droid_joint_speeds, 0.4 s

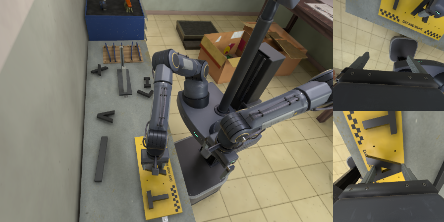R joints -31 66 17 67 -34 66 -10, 470 147 83, -1 -1 -100, 94 -35 0, 71. L joints -11 -10 -12 120 -23 72 8, 296 289 240, 0 0 -100, 0 -100 0, 110. Torso joints 502. Base. Camera 680 485 919, -37 -54 -75, -88 46 11

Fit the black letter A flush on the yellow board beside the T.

[-0.03, 0.30, 0.00, -0.29, -0.04, -0.01, -0.20, 0.47, 0.00, 0.00, 0.00, 0.00, 0.00, 0.00, 0.00, 0.00, 0.000, 0.000, 0.000, 0.000]
